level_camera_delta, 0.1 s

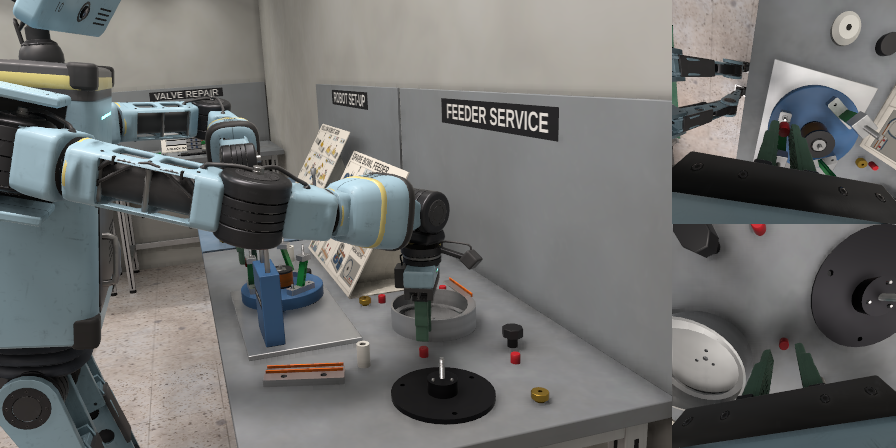R 121 444 995, -1 100 -1, -25 -1 -97, 31. L -213 384 1283, 0 100 0, 96 0 28, 15. Base. Camera 494, -2 24 97, 100 6 0

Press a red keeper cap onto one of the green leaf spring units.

R500500500500500500500 L500501500500500500485
